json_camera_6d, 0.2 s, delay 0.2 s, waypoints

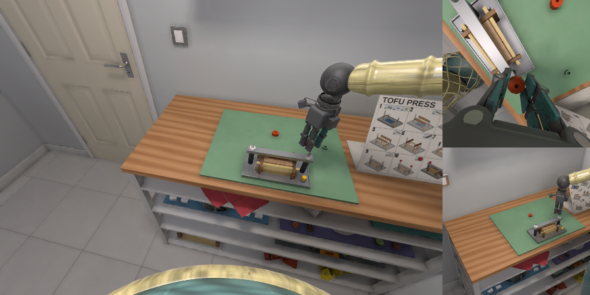R 314 -20 701, 0 71 71, 88 -34 34, 29. Base. Camera 640, 0 -72 -70
{"arm": {"position": [0.314, -0.020, 0.701], "rotation": [-0.479, -0.623, 0.618, 0.878, -0.338, 0.340], "gripper": 0.029}, "base": [0.000, 0.000, 0.000]}

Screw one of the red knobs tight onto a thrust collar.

{"arm": {"position": [0.319, -0.002, 0.694], "rotation": [-0.525, -0.599, 0.605, 0.851, -0.366, 0.376], "gripper": 0.026}, "base": [0.000, 0.000, 0.000]}
